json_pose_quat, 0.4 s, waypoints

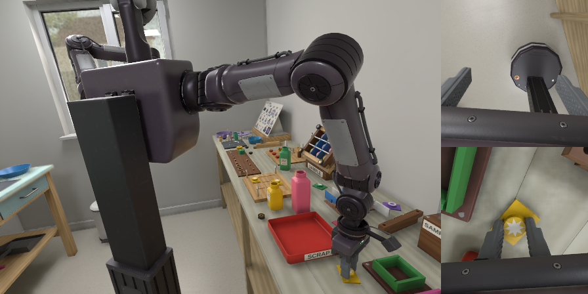R 57 -571 20, 0 0 -100, -86 52 0, 28. L 443 255 406, 0 0 -100, 0 -100 0, 110. Base. Camera -499 -478 552, 87 39 -30, 38 -92 -10
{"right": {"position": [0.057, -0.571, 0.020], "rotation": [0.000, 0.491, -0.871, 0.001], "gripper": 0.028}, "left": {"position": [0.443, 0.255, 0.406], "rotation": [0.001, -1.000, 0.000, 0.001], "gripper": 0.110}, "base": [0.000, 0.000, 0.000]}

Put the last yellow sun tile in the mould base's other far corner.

{"right": {"position": [0.067, -0.552, 0.123], "rotation": [0.001, 0.492, -0.870, 0.001], "gripper": 0.024}, "left": {"rotation": [0.000, -1.000, 0.000, 0.001]}}
